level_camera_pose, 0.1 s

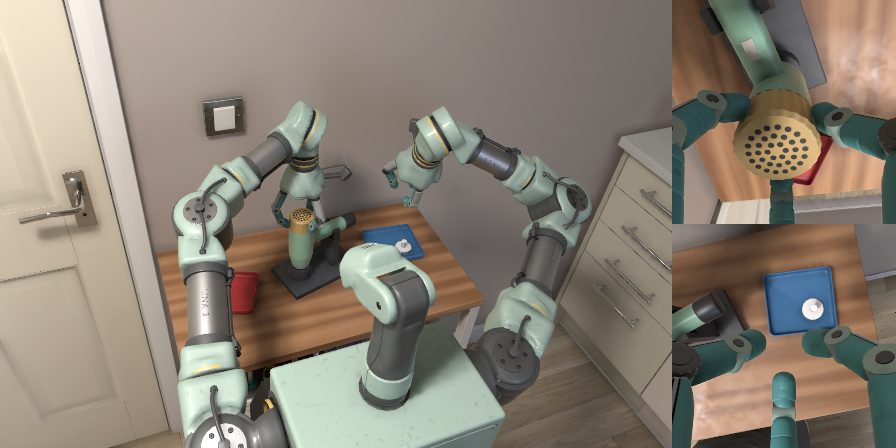R 194 753 992, -11 88 46, 92 27 -30, 30, tips 0 -23 146, 20 11 147, -20 11 147. L -25 819 945, 0 100 0, 69 0 -72, 47, tips 0 28 146, 32 -15 146, -26 -18 146. Base. Camera 1821, 4 66 75, 100 -6 0
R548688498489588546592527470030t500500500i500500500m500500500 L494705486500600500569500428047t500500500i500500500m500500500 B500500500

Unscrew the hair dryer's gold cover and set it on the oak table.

Ri501501499m499501499 L494705487500600500598500478033t500480492i470512488m522518488
